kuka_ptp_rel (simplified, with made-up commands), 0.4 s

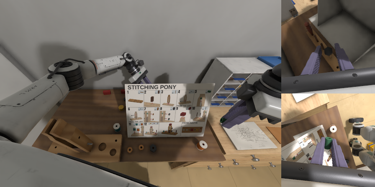R joints 117 57 -107 118 -75 88 -17, 389 -243 231, 0 -1 -100, -97 24 0, 18. L joints 79 21 -93 44 -45 75 88, 572 57 112, -18 -69 -70, -97 25 0, 39. Torso joints 390. Base. Head 15 47. Camera 147 21 558, 66 18 -73, 26 -97 0

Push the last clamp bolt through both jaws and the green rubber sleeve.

R: GRIP(0.0)
L: PTP_REL {A1 -0.06, A2 -0.17, A3 0.04, A4 -0.35, A5 0.05, A6 0.13, A7 -0.17}
L: GRIP(0.2)
